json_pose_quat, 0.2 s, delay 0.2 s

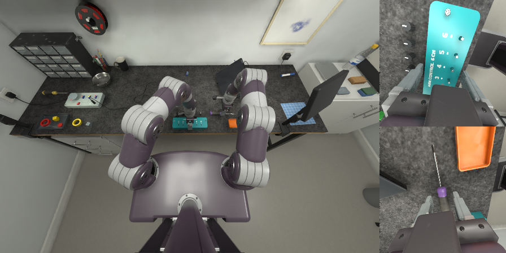R 522 -243 56, 1 5 -100, -100 0 -1, 50. L 434 -2 39, 1 0 -100, -100 -1 -1, 94. Base. Head 0 64. Camera 6 -1 855, 43 0 -90, 0 -100 0
{"right": {"position": [0.522, -0.243, 0.056], "rotation": [0.021, -0.706, 0.707, 0.015], "gripper": 0.050}, "left": {"position": [0.434, -0.002, 0.039], "rotation": [0.002, -0.712, 0.702, -0.003], "gripper": 0.094}, "base": [0.000, 0.000, 0.000], "head": [0.000, 1.119]}

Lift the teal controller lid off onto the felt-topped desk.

{"right": {"position": [0.522, -0.243, 0.055]}, "left": {"position": [0.435, -0.001, 0.039], "rotation": [0.002, -0.712, 0.702, -0.002], "gripper": 0.052}}
